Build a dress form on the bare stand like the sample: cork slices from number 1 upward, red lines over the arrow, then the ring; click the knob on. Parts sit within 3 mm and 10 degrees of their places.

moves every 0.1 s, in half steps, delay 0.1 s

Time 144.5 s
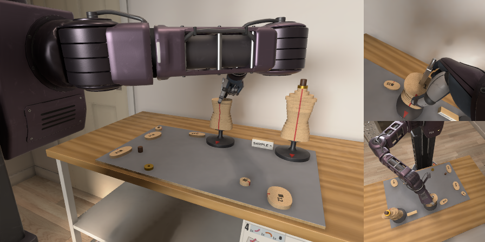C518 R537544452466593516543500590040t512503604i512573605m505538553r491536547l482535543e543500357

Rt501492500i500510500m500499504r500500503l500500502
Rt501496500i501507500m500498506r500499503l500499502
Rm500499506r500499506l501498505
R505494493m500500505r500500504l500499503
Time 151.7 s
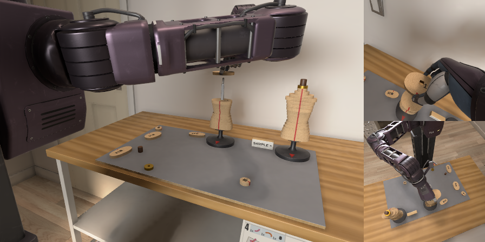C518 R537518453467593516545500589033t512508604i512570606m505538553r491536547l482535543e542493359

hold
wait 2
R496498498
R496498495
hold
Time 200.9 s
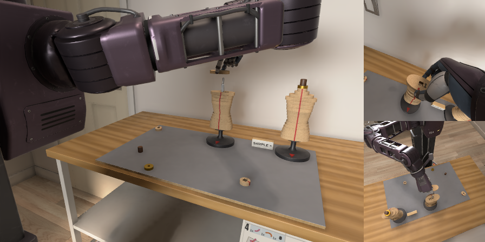C518 R534516447468593519552501585019t513517604i513561605m505537555r492535550l482534545e543488351

R521516534502486499500t500509498i501491498m500501498l500501499
R510514518t500510498i501490498r500501498
Rt500509498i501491498l500501499
Rt500505499i501495499
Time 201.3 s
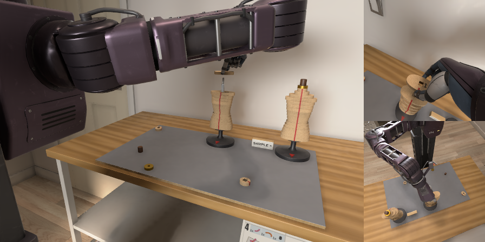C518 R538519454466593516545500589019t512518604i513561605m505538554r492536548l482535544e542489358

Rm500500501l501499500
Rr500500501l501499501
hold
hold
hold
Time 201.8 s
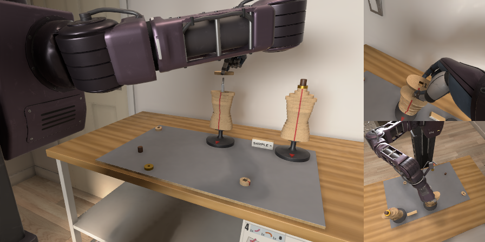C518 R538519454467593517545500589019t512517604i513561605m505538555r492536549l482534544e542489359

R496498498
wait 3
R496506498500502500500
R495514497500504500500
R495522497500504500500t502505499m500499501
R496524498
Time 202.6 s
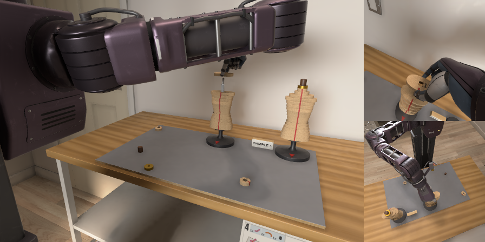C518 R538521453467593517547500588019t512517604i513561605m505538555r492536549l482534544e542490358

R499526498
R499526498
R499528498
R497528500
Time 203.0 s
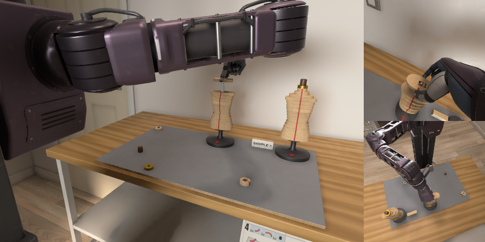C518 R538526453467593517547500588019t514517604i513561605m505537555r492536549l482534544e542492358

R497530500
R496532498t500504500i500497500e502506499
R497528500t500501500i500499500
R497520500t500499500i500501500
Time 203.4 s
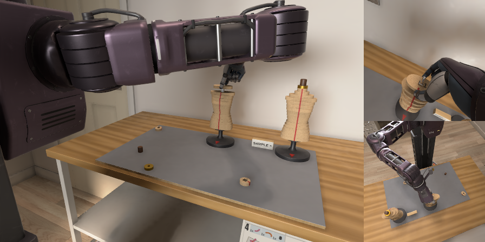C518 R538532453467593517547500588019t513517604i513561605m505537555r492536549l482534544e543494357

R497512500t500497500i500503500
Rt500495500i500505500
Rt500493500i500506500m500500503r500499502l500500501
Ri500505500m500500505r500498503l500500503
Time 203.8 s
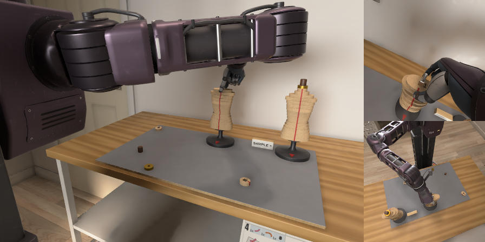C518 R538534453467593518547500588027t513512604i513566605m505537556r492535549l482534545e543494357

Rm500500505r500499502l500499503
R497496500m500500504r500500502
R499482498500498500500r500500502l500500501
R494464500499494498500t499500500l500500501
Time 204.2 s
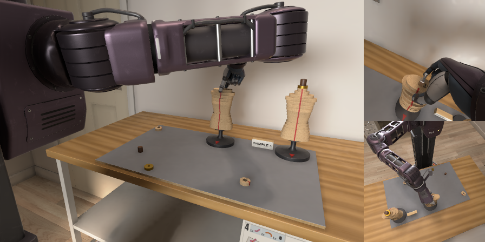C518 R538533453467593517547500588031t513509604i513569605m505537562r492534552l482534548e543494357

R478436508498480494500r500500502l500500501
R453416519495466488500l500500501
R426414533495450481500r500500502l500500501
R410432542493442477500e467458570
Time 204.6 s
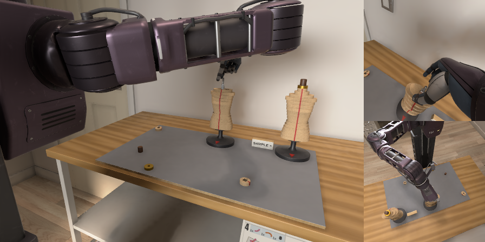C518 R533522455469595511533500594031t512509604i513569605m505537562r492534554l482534549e541491360

R404470547495436473500
R406502547500432472500t500501500l501499501
R414538544502432472500t500506500i500495500
R420558544507432471500t500504500i499497500
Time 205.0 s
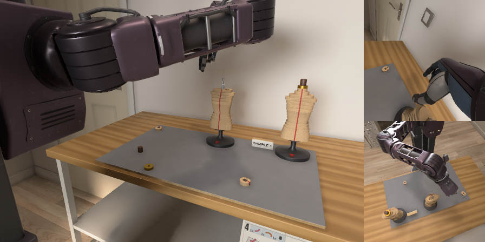C518 R516517464485599499491500600031t512509604i513569605m505537562r492534555l482533550e535485375

R424574540510434471500t500505500i500495500
R424580540512436471500t500499500i500499500
R426582539515436474500t500499500i500501500e467540551
R427580538519436476500t500499500i500501500
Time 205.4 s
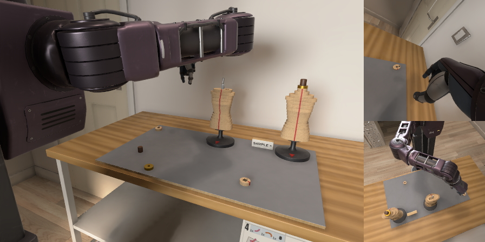C518 R503532472504600502450500586025t512513604i513565605m505537562r492534555l482533550e529492386

R427578538522436476500i500501500
R429576536523436478500
R430576535524438482500
R432576534527438485500
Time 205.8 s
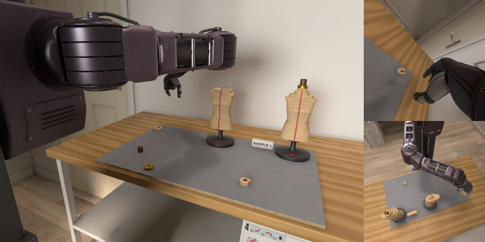C518 R490547480514597520418500557026t512512604i513566605m505537562r492534555l482533550e522501395

R436576533529442488500
R439578530528446490500
R448576525525454492500
R457568518520462496500
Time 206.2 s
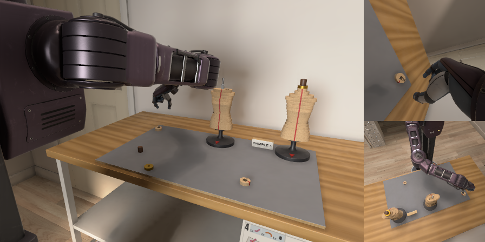C518 R478562487510591541403500523026t512512604i513566605m505537562r492534555l482533550e513514402

R474552509514474498500
R485536504509486498500
R494518502
hold
